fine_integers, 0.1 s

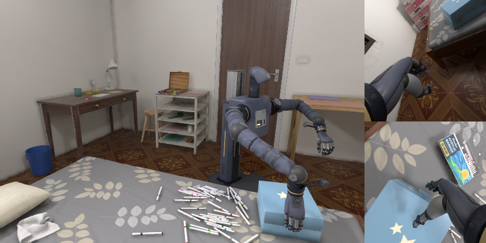R 592 -423 124, -32 53 -78, 49 -61 -62, 96, tips 15 -12 123, 21 106 124, 4 106 125, -13 107 122, -27 101 104. L 431 271 177, 6 -6 -100, -77 64 -9, 34, tips 15 -23 124, 21 -71 125, 4 -72 125, -13 -72 122, -28 -74 109. Base. Camera 932 -1333 791, -75 60 -28, 62 78 0
59180,-42271,12360,-23539,-7903,1896,9600,1528,-1234,12295,2131,10561,12404,413,10621,12534,-1275,10686,12167,-2743,10084,10411,43063,27077,17665,-13218,28156,-1254,3362,1478,-2282,12437,2150,-7122,12497,413,-7168,12541,-1279,-7215,12165,-2784,-7396,10898,0,0,0

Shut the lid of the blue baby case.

59029,-42070,13774,-23922,-8026,1793,9600,1533,-1194,12355,2126,10580,12398,418,10641,12532,-1268,10682,12171,-2813,10373,10228,43052,27072,17684,-13215,28151,-1255,3329,1503,-2341,12441,2147,-7126,12495,416,-7150,12472,-1276,-7219,12161,-2778,-7413,10898,6,0,3
